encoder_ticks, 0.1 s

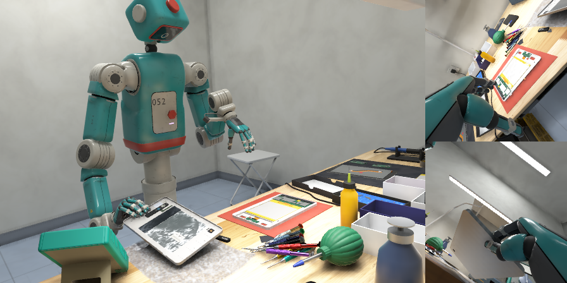R joints -1 19 -15 37 8 93 22, 266 -195 53, 93 36 -11, 13 -4 99, 0, tips 11 27 82, 14 34 83, 4 32 82, -8 31 79, -17 29 72. L joints 2 13 -13 144 1 -102 19, 275 119 152, 0 0 -100, -100 0 0, 63, tips 10 8 81, 14 -69 82, 3 -70 83, -8 -70 80, -19 -69 68. Torso joints 376. Camera 953 -549 343, -75 63 -17, 65 76 -7
2041,2269,1881,2470,2140,3105,2293,0,11,27,82,14,34,83,4,32,82,-8,31,79,-17,29,72,2065,2197,1895,3682,2062,886,2263,63,10,8,81,14,-69,82,3,-70,83,-8,-70,80,-19,-69,68,376

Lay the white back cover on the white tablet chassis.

1972,2275,1899,2687,2193,3001,2351,0,13,48,70,12,19,76,4,29,80,-8,30,79,-17,30,72,2066,2196,1895,3681,2062,887,2262,63,10,8,81,14,-69,82,3,-70,83,-8,-70,80,-19,-69,68,376
